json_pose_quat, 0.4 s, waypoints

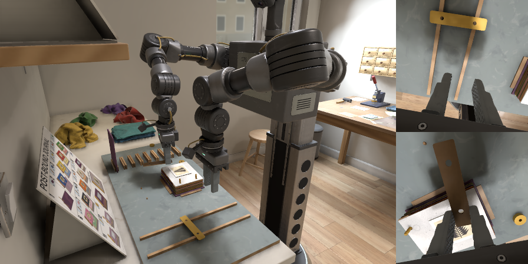R 491 -44 919, 0 1 -100, -22 -98 -1, 23. L 456 225 947, 0 0 -100, 0 -100 0, 31. Base. Camera 790 785 1371, -43 -83 -36, -88 47 -1
{"right": {"position": [0.491, -0.044, 0.919], "rotation": [0.004, -0.994, 0.109, -0.001], "gripper": 0.023}, "left": {"position": [0.456, 0.225, 0.947], "rotation": [0.001, 1.000, 0.002, 0.002], "gripper": 0.031}, "base": [0.000, 0.000, 0.000]}

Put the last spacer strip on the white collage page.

{"right": {"position": [0.437, 0.011, 0.927], "rotation": [-0.001, -1.000, -0.002, 0.002], "gripper": 0.000}}
